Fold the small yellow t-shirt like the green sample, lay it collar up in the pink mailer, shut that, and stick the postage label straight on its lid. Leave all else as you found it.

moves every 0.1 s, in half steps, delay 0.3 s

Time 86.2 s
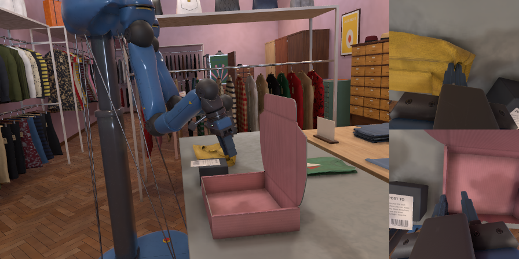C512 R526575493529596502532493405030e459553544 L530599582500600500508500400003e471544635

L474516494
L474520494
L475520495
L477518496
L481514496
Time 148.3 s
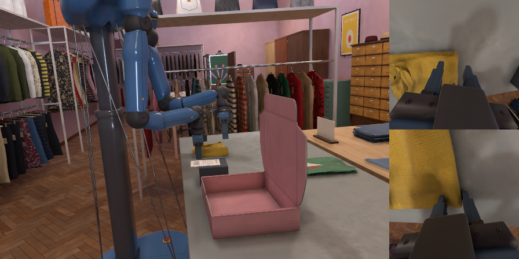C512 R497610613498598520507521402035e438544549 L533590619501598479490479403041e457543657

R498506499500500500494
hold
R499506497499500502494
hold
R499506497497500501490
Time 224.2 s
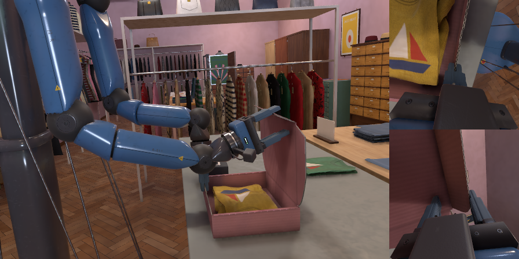C512 R554537440593470522470405498058e426525413 L502599479502599483400501494002e428525516

R471498497500500516500
R476498498499500518497
R479498500498500520500 L500500500
R482500499498500520500
R484500500499500522500
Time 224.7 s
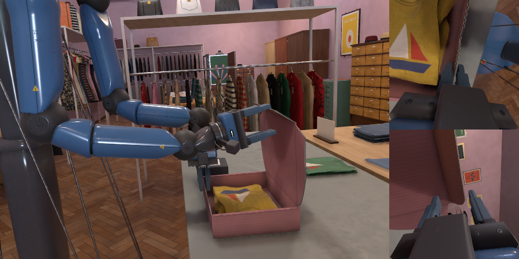C512 R546536439596485522485401499058e414524411 L502599479502598483400501494018e427525517

R488500500499500525495 L500498500
R488500500499500525500 L500490500
R490500501499500525497 L499482502500500500503
R492500502498500527500 L499470506
R493500500497500529500 L499460506500500500505
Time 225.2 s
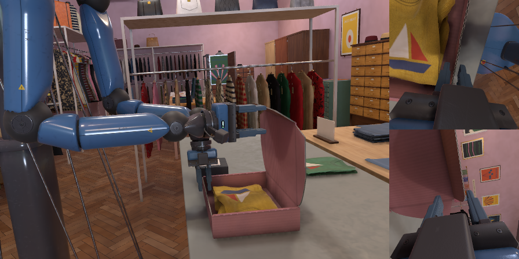C512 R542536439597507522507400500050e407523409 L502598479502598483400501494018e427525517

R495498497500500528500 L499456509
R498498492502502529495 L498454511
R501496487503506530500 L503454515
R500494484507508532500 L508454521497500498503
R500494479509508533500 L515454530492498493500
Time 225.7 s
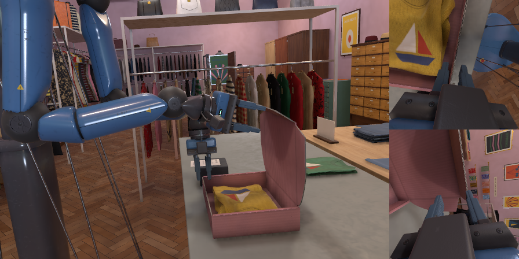C512 R540536439593530522530405501042e407523409 L502589481502598483400501494023e425525517

R500494477510508531495 L521452540491498492500
R501496475508506530500 L526450547489498491500
R501496475507504532500 L529450549487496490504
R504498473507502532500 L534450550487496490500
R506502469508500530500 L538450550486498492500
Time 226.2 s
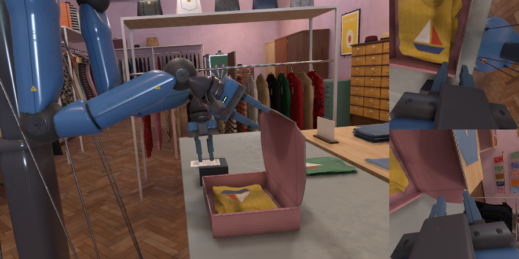C512 R540535433580557519559420491037e418525412 L506574490508597476401507492026e423525519

R510502467509496528500 L538452545488498493500
R513502466509492528497 L539452541489498496500
R515502462509490528500 L542450536489498498500
R518502462511490529500 L545448533489500498500
R519504467512490528500 L550448534489500498500
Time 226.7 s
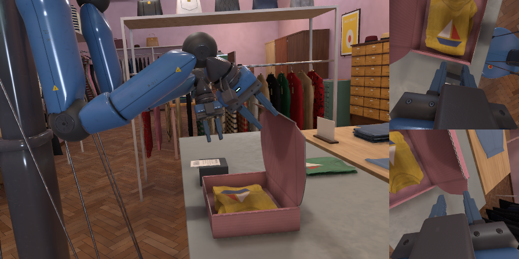C512 R542535425563574524577438487037e431525413 L515562502516592465401512489030e426525521

R521504473511490525500 L553448533491500499500
R519502479509490524500 L556450531493500500500
R520502486507490523500 L557456526494500499500
R520504493506490522500 L553466520494500499500
R522506499506490522497 L552476514496500500500
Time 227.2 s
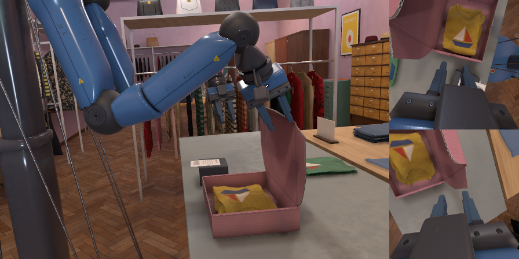C512 R548536416537584539593463491034e455520407 L530546512517588456402512487030e445521525

R528508500506490522500 L551488509496500502500
R532510500503490523500 L549496503497502505500
R534510501504490521500 L550498501498504508500
R531510502505490519500 L552498502499506509500
R530508501504492516500 L547498502498508511500
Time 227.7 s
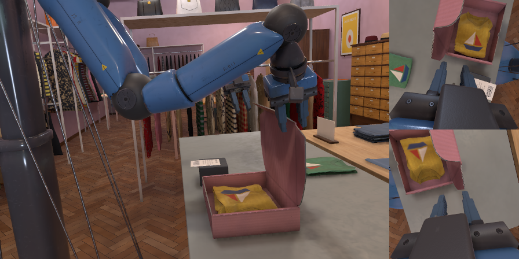C512 R554538415517588545598482498034e469514404 L543541516515586452401510487030e458515529

R525506501503494515500 L539498500498508511500
R518506501503496511500 L528498500499504509500
R509502501501498505500 L516498500500502504500
R503500499
R500498500500500500500
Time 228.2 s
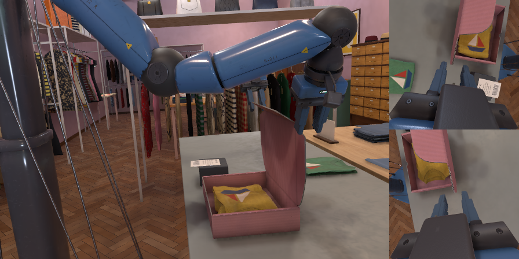C512 R562540416498587549600499506031e485503402 L555541516504586450400500493030e474504531

L498498499500500500500
hold
hold
hold
hold
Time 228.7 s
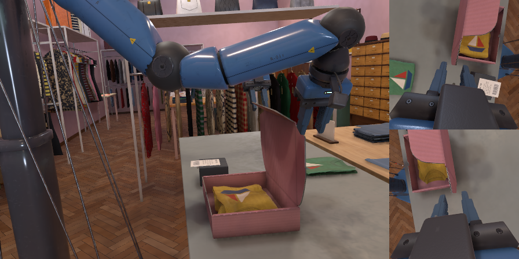C512 R563540416496587550600501506031e488500401 L557541516502586449400499494030e478501532

R500500500 L500500500
L502500501
hold
hold
hold
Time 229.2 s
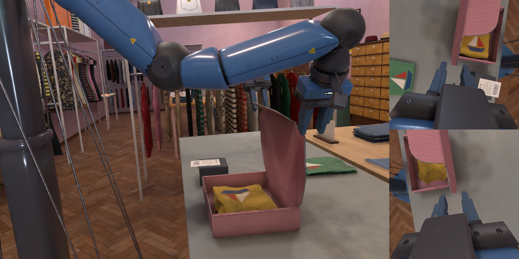C512 R563541416496587550600501506031e488500401 L557541516502586449400499494030e478501532

R498504503 L497502498501500498500
R494508506501500498500 L492506493
R491512511500500496500 L491512488502500497500
R492514514 L492516486
R495516513 L494516487
R497520512500500500497 L498518487500500500497
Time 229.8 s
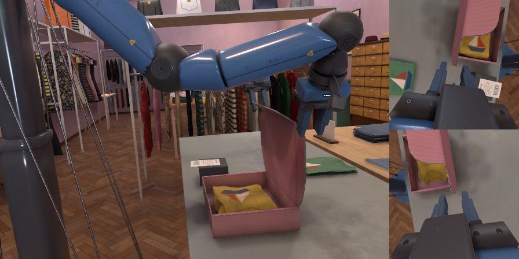C512 R562543417497587550600499506031e486502402 L556542515504587450400501494030e476503531

R499522513 L501522487
R499522513 L501524487500500500495
R500520512500500500495 L500522488
R498518511500500500495 L502518489
R499514509 L500512493
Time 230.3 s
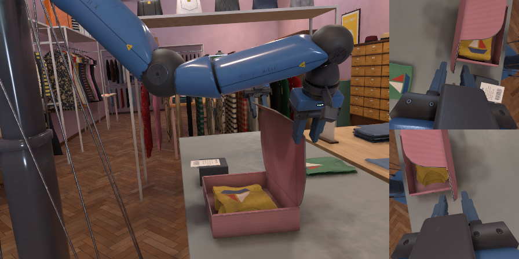C512 R562547421498587550600499506028e484503404 L556547512504587450400501494028e475504529

R500508504 L500508496
R499502502
L500500500500500500497
L500498500500500500497
R500500500500500500477
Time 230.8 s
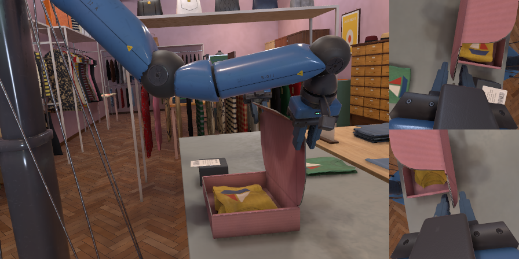C512 R562551423498587550600499506023e484504405 L556551509504587450400501494025e474504528

L500498500500500500474
hold
hold
hold
hold
hold
